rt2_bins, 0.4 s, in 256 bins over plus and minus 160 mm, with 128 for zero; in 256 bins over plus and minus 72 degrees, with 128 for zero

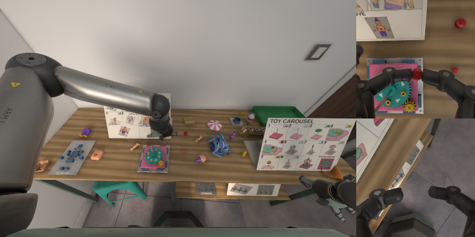R 268 -600 75, 25 -37 -89, -82 -57 0, 32, tips 0 -25 129, 23 103 129, 0 24 131, -23 100 131. L 525 70 147, 43 2 -90, -10 -99 -7, 9, tips 0 16 128, 23 -78 145, 0 -11 130, -23 -89 140. Base. Head 0 46. Camera 135 -2 676, 69 0 -72, 0 -100 0

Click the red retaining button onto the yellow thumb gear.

0 128 128 128 128 128 128 190 128 128 128 128 128 128 128 128 128 128 128 128 65 132 158 129 128 136 255 128 128 128 128 128 128 128 128 128 128 128 128 128 128 128 128 128
